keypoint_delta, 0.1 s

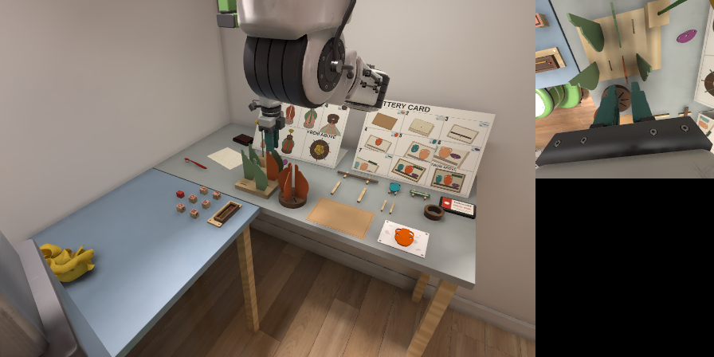R -2 480 939, 0 100 0, 52 0 85, 23. Base. Camera 1452, -2 55 83, 100 4 0

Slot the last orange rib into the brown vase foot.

R500530500499499501499499501 B500500500
